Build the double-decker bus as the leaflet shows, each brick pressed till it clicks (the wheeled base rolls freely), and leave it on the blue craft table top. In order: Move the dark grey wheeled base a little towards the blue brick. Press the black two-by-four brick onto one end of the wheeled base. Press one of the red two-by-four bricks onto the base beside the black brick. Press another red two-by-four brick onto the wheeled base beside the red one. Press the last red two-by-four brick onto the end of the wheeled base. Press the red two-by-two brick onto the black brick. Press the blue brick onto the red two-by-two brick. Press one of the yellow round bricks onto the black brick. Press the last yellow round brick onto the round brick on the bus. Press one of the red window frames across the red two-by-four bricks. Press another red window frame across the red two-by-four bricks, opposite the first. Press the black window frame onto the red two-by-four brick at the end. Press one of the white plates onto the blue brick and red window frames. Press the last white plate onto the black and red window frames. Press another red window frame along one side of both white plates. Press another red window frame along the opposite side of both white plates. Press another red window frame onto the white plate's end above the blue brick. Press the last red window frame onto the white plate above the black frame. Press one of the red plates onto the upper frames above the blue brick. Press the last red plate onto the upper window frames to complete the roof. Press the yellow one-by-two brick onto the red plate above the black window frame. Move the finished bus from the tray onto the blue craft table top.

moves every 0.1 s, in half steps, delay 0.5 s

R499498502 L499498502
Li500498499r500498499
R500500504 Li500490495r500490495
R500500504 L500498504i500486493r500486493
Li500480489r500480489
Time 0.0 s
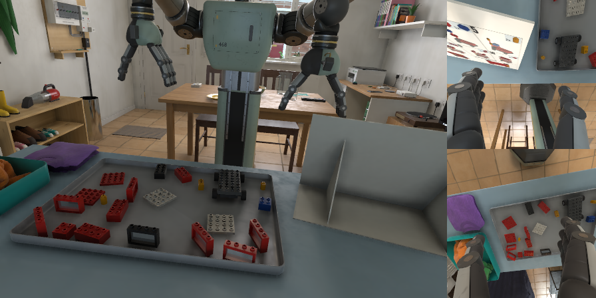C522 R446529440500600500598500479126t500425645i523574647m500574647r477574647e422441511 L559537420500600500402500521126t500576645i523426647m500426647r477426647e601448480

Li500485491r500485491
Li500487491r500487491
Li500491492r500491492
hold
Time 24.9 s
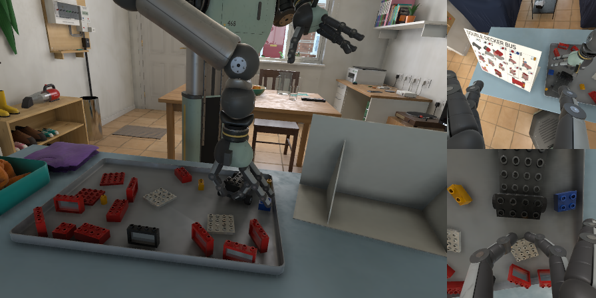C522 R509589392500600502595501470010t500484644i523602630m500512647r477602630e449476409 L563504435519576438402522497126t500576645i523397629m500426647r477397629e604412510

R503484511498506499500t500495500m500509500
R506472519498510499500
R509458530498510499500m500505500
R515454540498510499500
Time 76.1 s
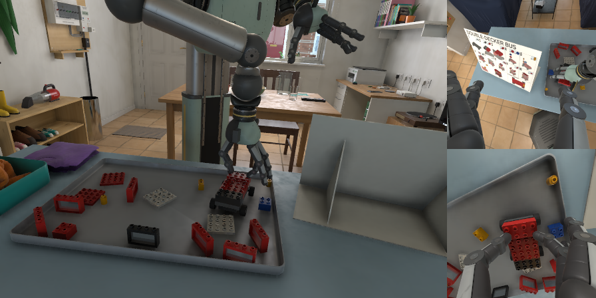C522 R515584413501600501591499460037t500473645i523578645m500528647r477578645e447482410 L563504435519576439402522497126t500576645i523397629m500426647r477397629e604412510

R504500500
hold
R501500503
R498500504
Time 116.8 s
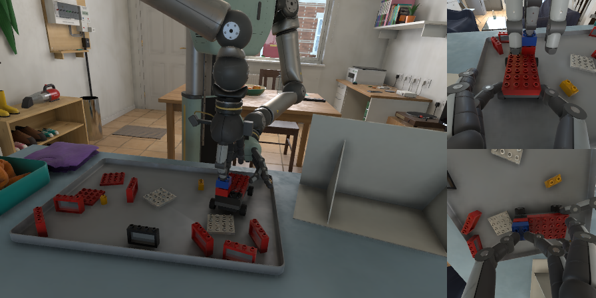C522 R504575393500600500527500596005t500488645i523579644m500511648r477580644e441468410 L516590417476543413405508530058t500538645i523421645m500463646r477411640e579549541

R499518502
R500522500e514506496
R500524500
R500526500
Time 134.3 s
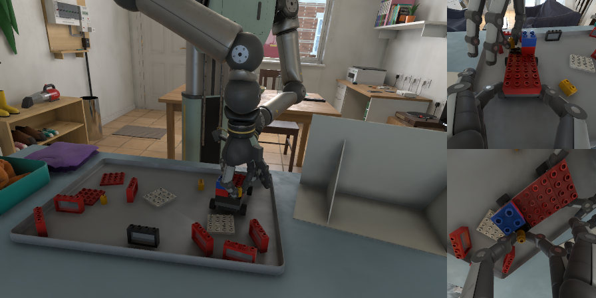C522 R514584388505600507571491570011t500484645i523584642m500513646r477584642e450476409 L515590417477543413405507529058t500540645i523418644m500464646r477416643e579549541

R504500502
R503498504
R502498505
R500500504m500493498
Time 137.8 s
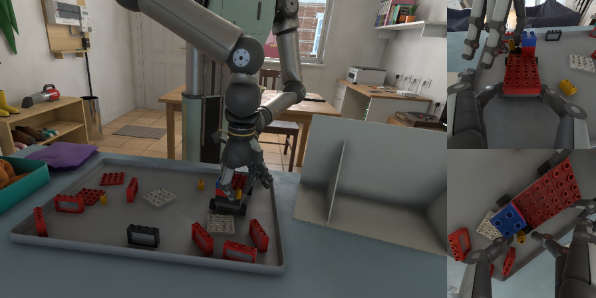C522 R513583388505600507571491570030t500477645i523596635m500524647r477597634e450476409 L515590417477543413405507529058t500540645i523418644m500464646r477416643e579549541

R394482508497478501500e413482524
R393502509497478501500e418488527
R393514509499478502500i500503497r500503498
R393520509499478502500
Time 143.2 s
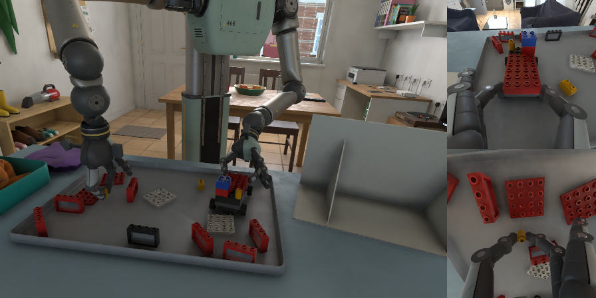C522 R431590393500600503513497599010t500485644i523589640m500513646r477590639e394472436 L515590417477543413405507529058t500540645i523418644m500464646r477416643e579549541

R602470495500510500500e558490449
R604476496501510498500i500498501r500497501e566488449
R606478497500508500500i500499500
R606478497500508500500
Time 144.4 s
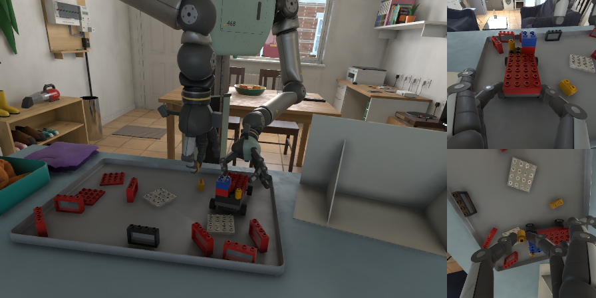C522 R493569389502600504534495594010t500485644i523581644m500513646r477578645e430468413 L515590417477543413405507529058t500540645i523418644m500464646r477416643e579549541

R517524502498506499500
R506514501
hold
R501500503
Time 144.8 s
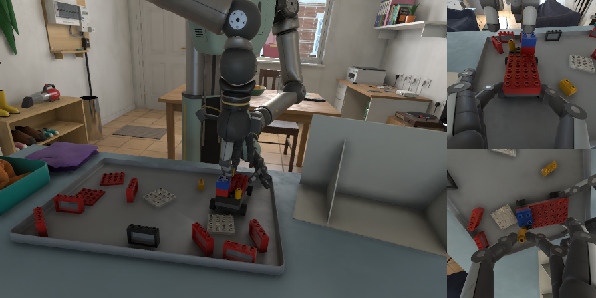C522 R511572388501600504539496592010t500485644i523581644m500513646r477578645e447470408 L515590417477543413405507529058t500540645i523418644m500464646r477416643e579549541

hold
hold
hold
R502504501
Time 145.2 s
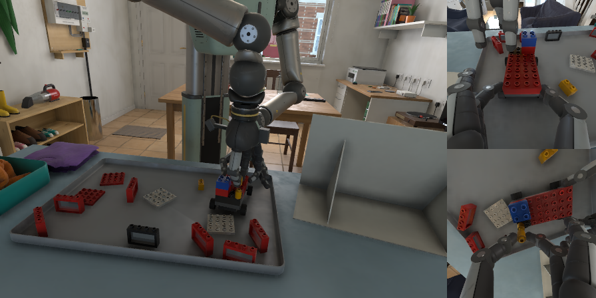C522 R513576388502600504542496591010t500485644i523578645m500513646r477578645e450472408 L515590417477543413405507529058t500540645i523418644m500464646r477416643e579549541

R504512502502500501500
R503512504
R501508503
R499506502
R500504504
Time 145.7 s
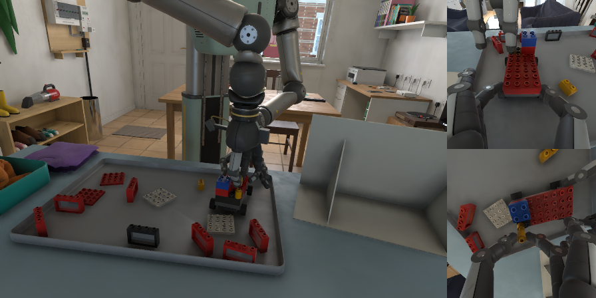C522 R513576388502600503542496591010t500485644i523578645m500513646r477578645e450472408 L515590417477543413405507529058t500540645i523418644m500464646r477416643e579549541

R500502504
R498500504
R499498502
R500498500
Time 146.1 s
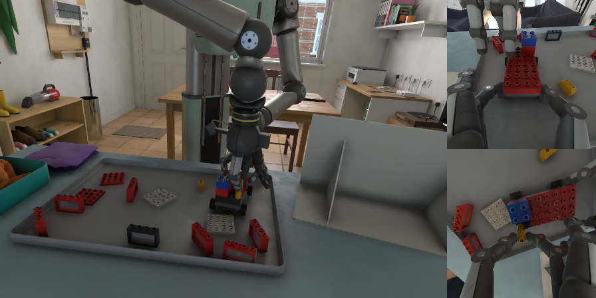C522 R514579388501600504542495591010t500485644i523578645m500513646r477578645e451474408 L515590417477543413405507529058t500540645i523418644m500464646r477416643e579549541

R503498499
R504500502
R502498505
hold
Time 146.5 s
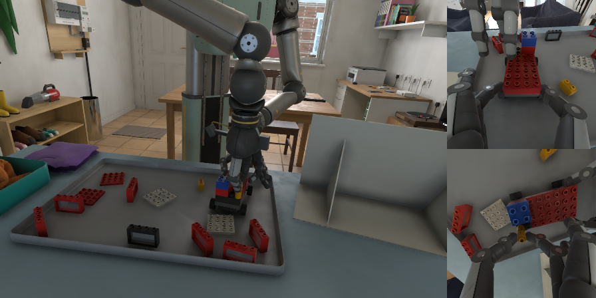C522 R514580388502600504542495591010t500485644i523578645m500513646r477578645e451474408 L515590417477543413405507529058t500540645i523418644m500464646r477416643e579549541

R498500504
hold
R499502502
R502504501
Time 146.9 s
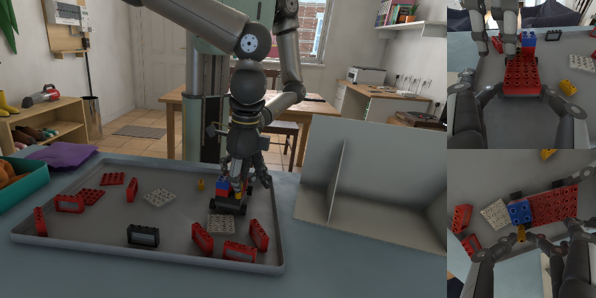C522 R514580388501600504542495591010t500485644i523578645m500513646r477578645e451474408 L515590417477543413405507529058t500540645i523418644m500464646r477416643e579549541

R501506503
R501508503
R501508503
R501508503
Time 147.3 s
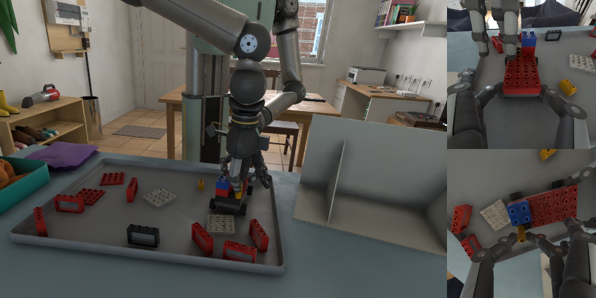C522 R514580388502600504542495591010t500485644i523578645m500513646r477578645e451474408 L515590417477543413405507529058t500540645i523418644m500464646r477416643e579549541

hold
hold
R499504502
R501500503
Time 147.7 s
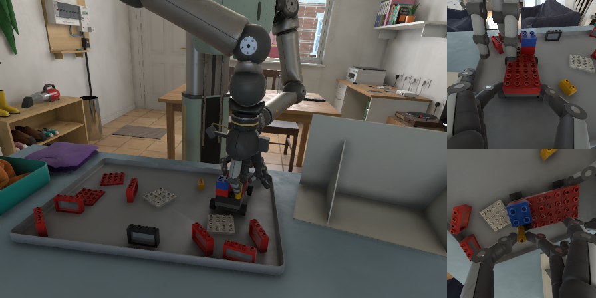C522 R514581388501600504542495591010t500485644i523578645m500513646r477578645e452475408 L515590417477543413405507529058t500540645i523418644m500464646r477416643e579549541

R501498503
hold
R501500503
hold
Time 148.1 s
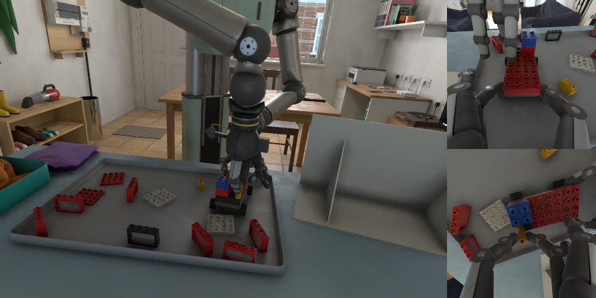C522 R514581388502600504542496591010t500486644i523578645m500513646r477578645e452475408 L515590418477543413405507529058t500540645i523418644m500464646r477416643e579549541

hold
hold
Rt500508497m500486495
Rt500503499m500494498
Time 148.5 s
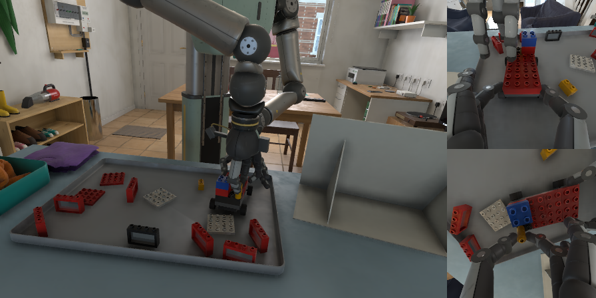C522 R514581388501600504542495591010t500485644i523578645m500513646r477578645e451475408 L515590417477543413405507529058t500540645i523418644m500464646r477416643e579549541

Rt500499500m500500501
Rm500501500
Rt500499500
Rt500499500m500501499
Rt500498500m500502500
Rt500494500i500506497m500506500r500506497
Rt500494500i500513493r500515492
Rt500496500i500514492r500517491
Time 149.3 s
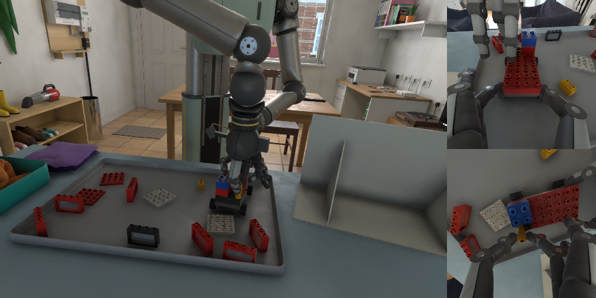C522 R514581388501600504542495591013t500484644i523578645m500515647r477578645e452475408 L515590417477543413405507529058t500540645i523418644m500464646r477416643e579549541

Ri500513492r500516490
R502488501i500511492r500511491
R501476498i500509494
R504464493500506500500i500507495r500504496
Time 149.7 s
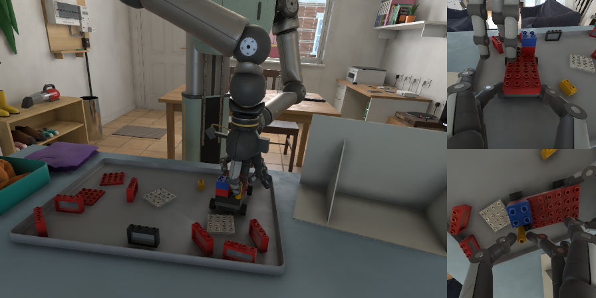C522 R514581388501600504542495591020t500481644i523580644m500518646r477580644e452475408 L515590417477543413405507529058t500540645i523418644m500464646r477416643e579549541

R507460488501514498500t500498500i500505496m500502500r500502498
R512466477501522498500r500505495
R512482468503530499500i500502498
R517496464503534499500t500498500i500503497
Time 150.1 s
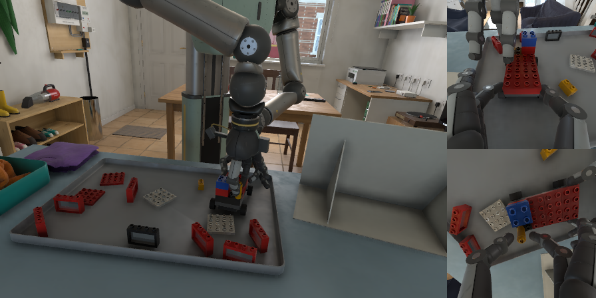C522 R514580388502600504542495591025t500478644i523596634m500521646r477598633e451474408 L515590417477543413405507529058t500540645i523418644m500464646r477416643e579549541

R514510465503534499500
R515516467502534496500
R513520466502536496500
R512522468501536498500
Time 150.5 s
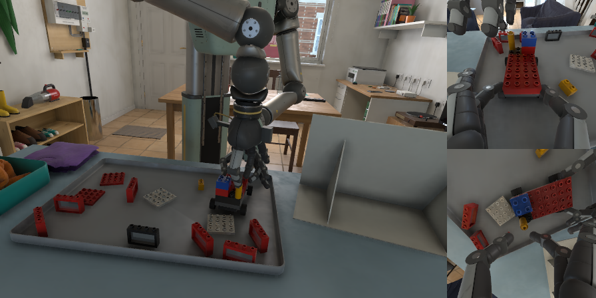C522 R516573383503600505553494585028t500477644i523600631m500522646r477597634e452472408 L515590417477543413405507529058t500540645i523418644m500464646r477416643e579549541

R514522469501536498500
R514522469500534496500
R513524471500534496500
R510524476499532497500
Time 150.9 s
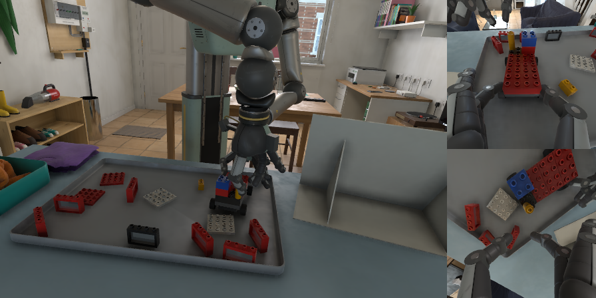C522 R519575375506600506573491568030t500475644i523600631m500523646r477598634e458475408 L515590417477543413405507529058t500540645i523418644m500464646r477416643e579549541

R508522480501526498500
R507512488501516498500
R504504497
R500500500
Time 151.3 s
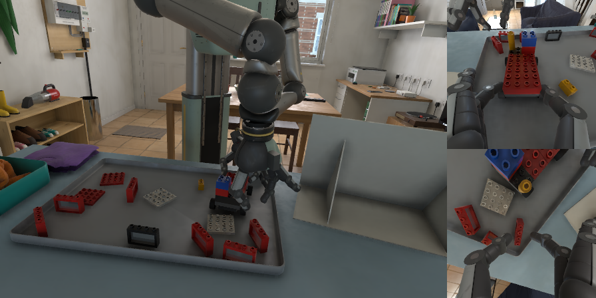C522 R522581367510599505589489544030t500475645i523600631m500523646r477598633e464480409 L515590417477543413405507529058t500540645i523418644m500464646r477416643e579549541

hold
hold
R501510503
R502524501499502502500
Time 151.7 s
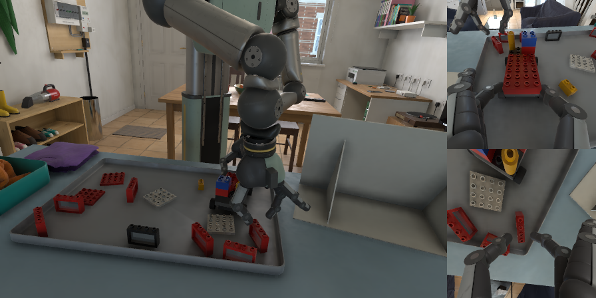C522 R523585364512599505594487531030t500475645i523600631m500523646r477598633e468483410 L515590417477543413405507529058t500540645i523418644m500464646r477416643e579549541

R504534502
R504536502
R501532503
R501522503
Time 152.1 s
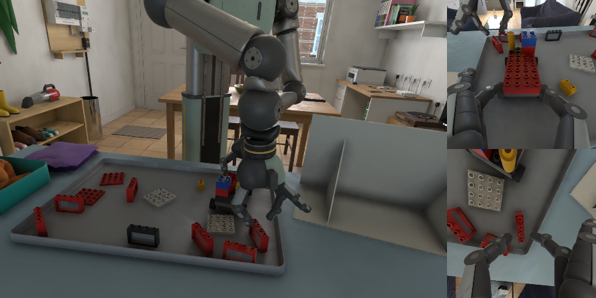C522 R523585363512599504594487532030t500475645i523600631m500523646r477598633e468484410 L515590417477543413405507529058t500540645i523418644m500464646r477416643e579549541

R498514504
R500508504498500499500
hold
hold
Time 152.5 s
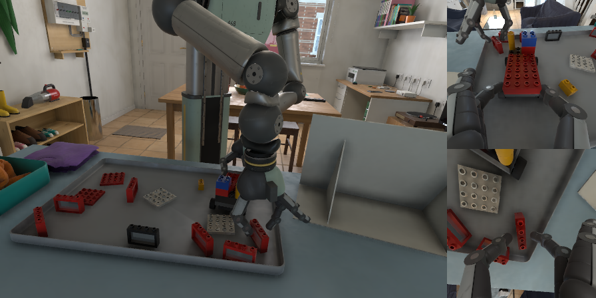C522 R524594363511599504594488531030t500475645i523600631m500523646r477598633e473489412 L515590417477543413405507529058t500540645i523418644m500464646r477416643e579549541

hold
Rt500501500i500502498m500499500
Rt500504500m500495500
hold
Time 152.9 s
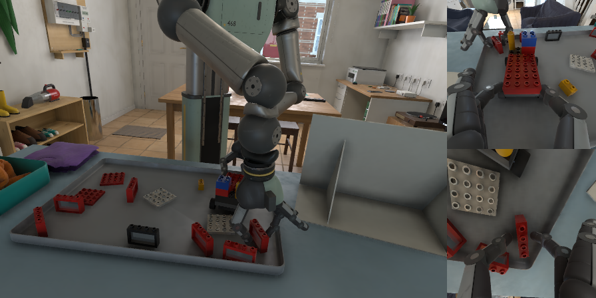C522 R524596363511599504594488531030t500475645i523600631m500523646r477598633e474490412 L515590417477543413405507529058t500540645i523418644m500464646r477416643e579549541

Rt500504500i500503497m500495500
Rt500504500m500495500
Rt500504500m500495500
Rt500504500m500495500
Rt500504500m500495500
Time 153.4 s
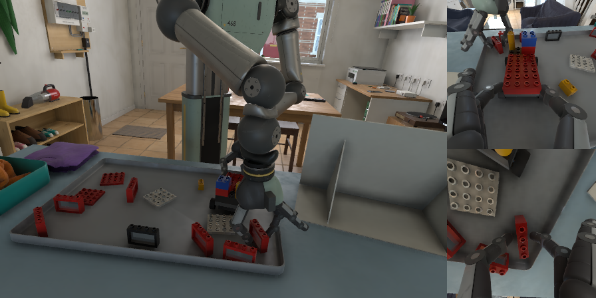C522 R524596363512599504594488531024t500477644i523599632m500520647r477598633e474490412 L515590417477543413405507529058t500540645i523418644m500464646r477416643e579549541

Rt500504500m500495500
Rt500504500m500495500
Rt500504501m500495500
Rt500504501m500495500
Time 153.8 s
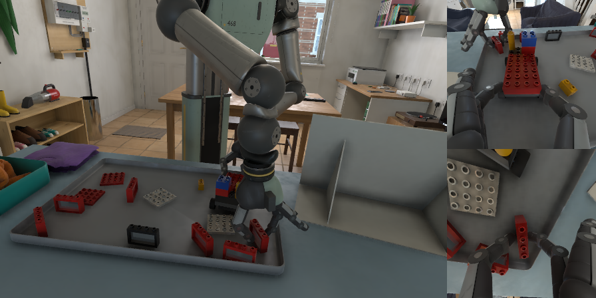C522 R524596363512599504594488531015t500482644i523599632m500514647r477598633e474490412 L515590417477543413405507529058t500540645i523418644m500464646r477416643e579549541

Rt500504500m500495500
Rt500505500
Rt500506500
R498488508t500504498i500503497m500493496r500504496
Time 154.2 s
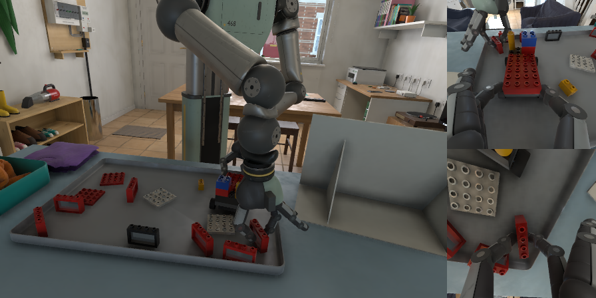C522 R524596363511599504594488531005t500486645i523599632m500509647r477598633e474490412 L515590417477543413405507529058t500540645i523418644m500464646r477416643e579549541

R498478512t500508496i500500499m500485492r500501499
R497472514500494500500t500511493i500497503m500479488r500498502e484478492
R498470517500486500500i500495504m500481490r500496503
R498470517500476500500t500512494i500495504m500481490r500495503
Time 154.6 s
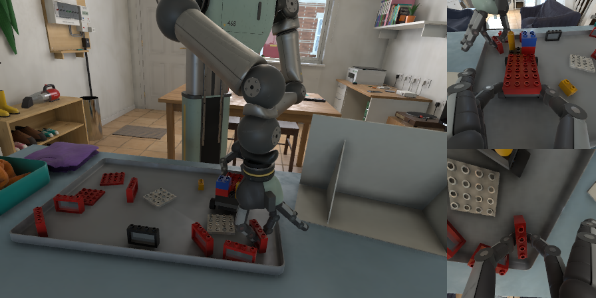C522 R524596363511599504594488531000t500489646i523599632m500506647r477598633e474490412 L515590417477543413405507529058t500540645i523418644m500464646r477416643e579549541

R500472518500468500500i500495504r500495503
R498474517500464500500i500496503r500494504
R498476517500464500500i500497502r500493504
R498476517502464501500
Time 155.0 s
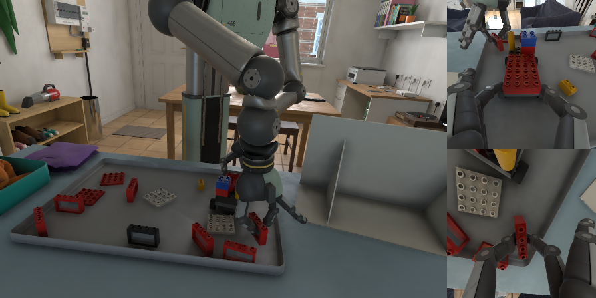C522 R523590366511599504592488537000t500490644i523595636m500504646r477594636e469486410 L515590417477543413405507529058t500540645i523418644m500464646r477416643e579549541

R499476515500464500500r500495503
R500476518500464500500i500499501r500495503
R499474520500464500500
R497476519500464500500
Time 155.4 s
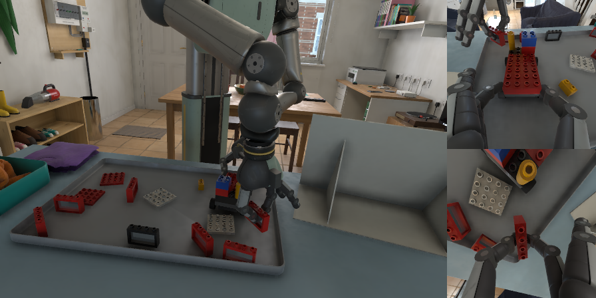C522 R523586369510599507581488558000t500490644i523590639m500504646r477588640e466482409 L515590417477543413405507529058t500540645i523418644m500464646r477416643e579549541

R498476517500466500500
R499476520500464500500
R499478520500464500500
R499478520500464500500
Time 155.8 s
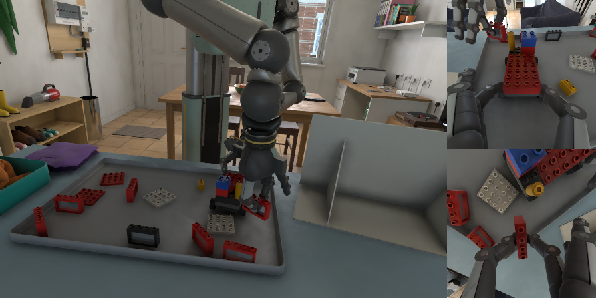C522 R522581372508599510560488579000t500490644i523588640m500504646r477581644e465477409 L515590417477543413405507529058t500540645i523418644m500464646r477416643e579549541

R500478521500464500500e506474501
R498478521500464500500
R498478521499464502500
R497480523499464502500
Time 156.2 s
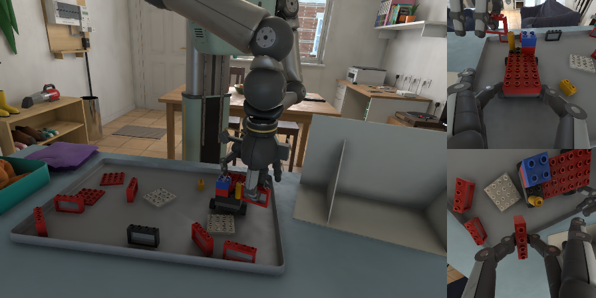C522 R522576376505599511536488592000t500490644i523587641m500504646r477581644e464473408 L515590417477543413405507529058t500540645i523418644m500464646r477416643e579549541

R499482524500464500500
R499482524502464501500
R499484524500464500500
R498486526500466500500
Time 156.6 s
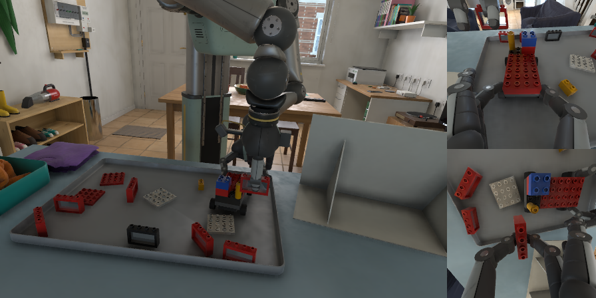C522 R522572379502599512513488598000t500490644i523587641m500504646r477581644e464468408 L515590417477543413405507529058t500540645i523418644m500464646r477416643e579550541

R497488528500466500500
R498492529500464500500
R498494530500464500500
R497496528500466500500
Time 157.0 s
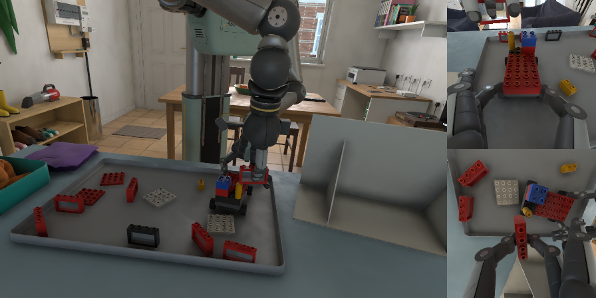C522 R521569384498599512486488598000t500490644i523587641m500504646r477581644e464464408 L515590417477543413405507529058t500540645i523418644m500464646r477416643e579550541

R497500528500464500500
R497504528500464500500
R498506529500464500500
R497508528500464500500
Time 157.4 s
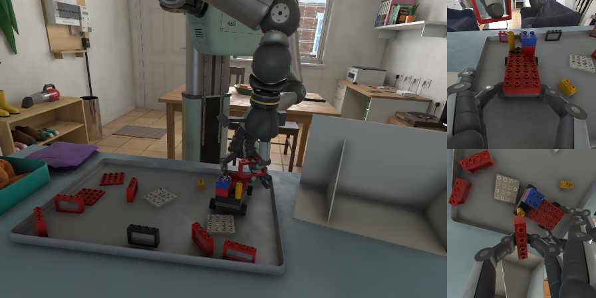C522 R520567390496599511461488591000t500490644i523587641m500504646r477581644e463462408 L515590417477543413405507529058t500540645i523418644m500464646r477416643e579550541

R498510526500464500500e511492501
R499512524500466500500
R500514522500466500500
R498518521500464500500
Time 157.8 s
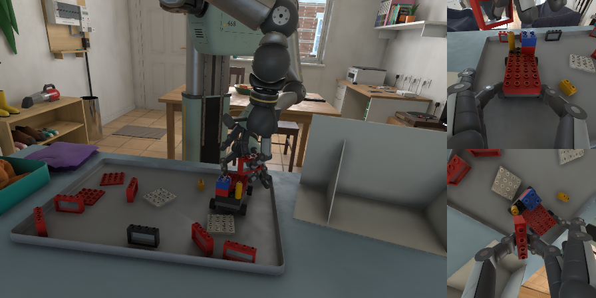C522 R519569396493599509435488575000t500490644i523587641m500504646r477581644e463460408 L515590417477543413405507529058t500540645i523418644m500464646r477416643e579550541

R496520520500464500500
R499520520500464500500
R499520520500466500500
R499518515499472502500
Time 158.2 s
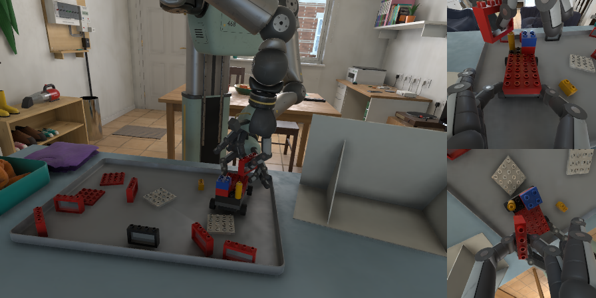C522 R519571400491599508419488558000t500490644i523587641m500504646r477581644e465459408 L515590417477543413405507529058t500540645i523418644m500464646r477416643e579550541

R498516512498480499500
R500510509498490499500
R499506506
R501500503500500500500
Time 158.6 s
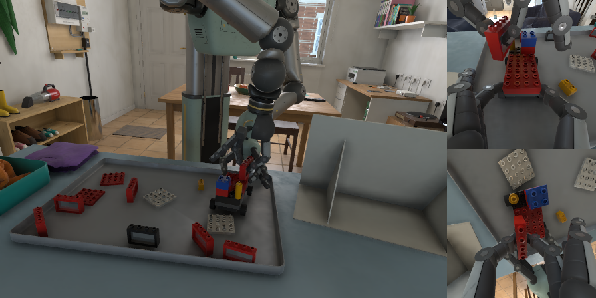C522 R518576404489599505407488534000t500490644i523587641m500504646r477581644e467461408 L515590417477543413405507529058t500540645i523418644m500464646r477416643e579550541

R501498503
hold
hold
R497508505501498503500
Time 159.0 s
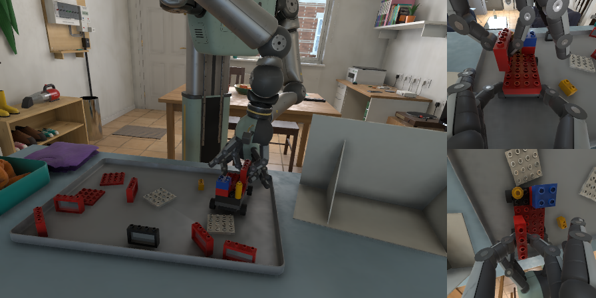C522 R518579405489599503404488525000t500490644i523587641m500504646r477581644e468462408 L515590417477543413405507529058t500540645i523418644m500464646r477416643e579550541

R497516510502498505500
R498514508e509522500
R500510504e497524496
R499506502
R499504502
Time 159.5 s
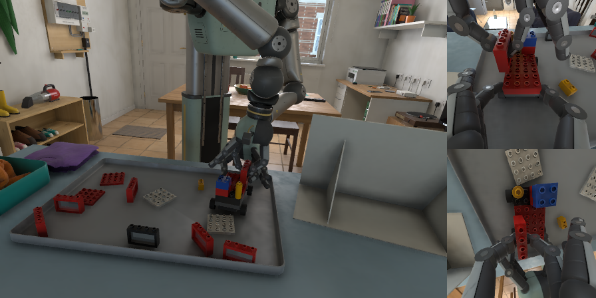C522 R518579405489599503404488525000t500490644i523587641m500504646r477581644e468462408 L515590417477543413405507529058t500540645i523418644m500464646r477416643e579550541

R500500500
R500500500
R502500501
R504500502
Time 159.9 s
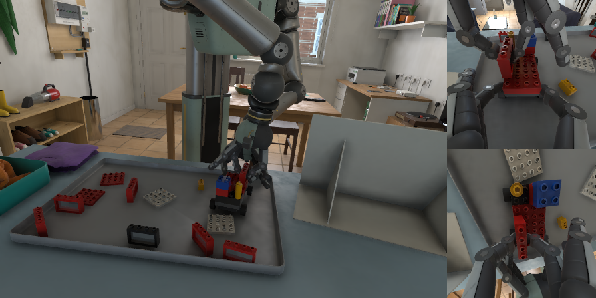C522 R518583406486599504404486524000t500490644i523587641m500504646r477581644e469466408 L515590417477543413405507529058t500540645i523418644m500464646r477416643e579549541

R502500505
R501500507
R497500505
R496500503
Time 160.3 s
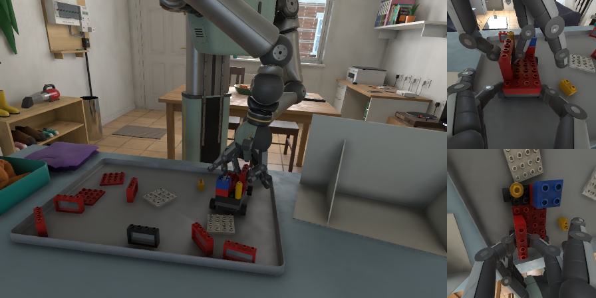C522 R518583406486599504404486524000t500490644i523587641m500504646r477581644e469466408 L515590417477543413405507529058t500540645i523418644m500464646r477416643e579549541

R497500501
R498502499
R500504500
R501506503
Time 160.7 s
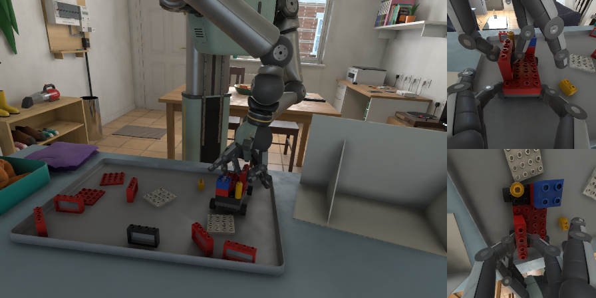C522 R518583407486599504404486525000t500490644i523587641m500504646r477581644e469466408 L516590418477543413405507529058t500540645i523418644m500464646r477416643e579549541

R500510504
R499514502
R497516501
R499516502
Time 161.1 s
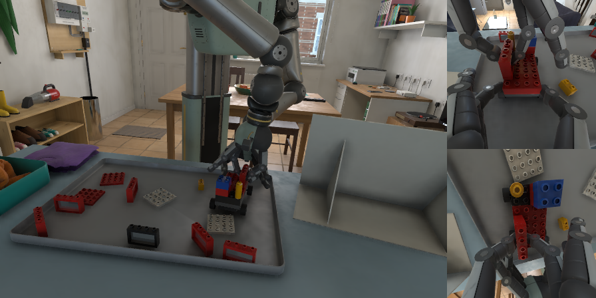C522 R518583406487599504404486524000t500490644i523587641m500504646r477581644e469466408 L516590417477543413405507529058t500540645i523418644m500464646r477416643e579549541

R498518504t500510496
R497518501
R497518501
hold
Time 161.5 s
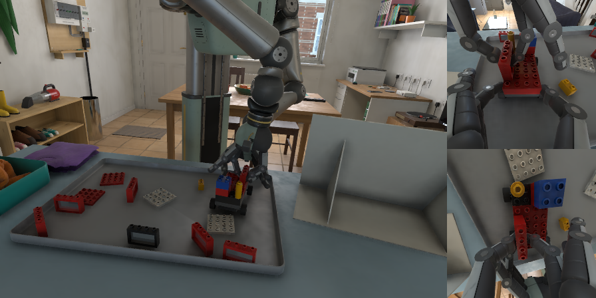C522 R518584406487599504404486524000t500491644i523587641m500504646r477581644e469467408 L516590418477543413405507529058t500540645i523418644m500464646r477416643e579549541

R496512503
R496504503 L500500500
R497502501
R499500502t500511495
